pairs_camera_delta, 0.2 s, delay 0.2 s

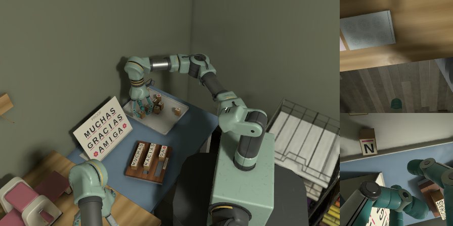R -131 -5 1477, 8 82 56, 33 51 -79, 35, tips 0 27 106, 21 12 147, -22 12 147. L -201 321 949, 0 68 73, 23 -71 66, 142, tips 0 82 147, 71 -41 147, -71 -41 147. Base. Camera 1161, 0 -68 -73

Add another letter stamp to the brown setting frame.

R: position x=-1 y=-59 z=+56 rotation rx=-1.8 ry=+31.5 rz=+33.8 grip=+1 thumb thumb_x=+0 thumb_y=+0 thumb_z=+0 index index_x=+0 index_y=+0 index_z=+0 middle middle_x=-1 middle_y=+1 middle_z=+0 | L: position x=+0 y=+0 z=+0 rotation rx=+0.0 ry=+0.0 rz=+0.0 | base forward=+0 left=+0 turn_left=+0.0
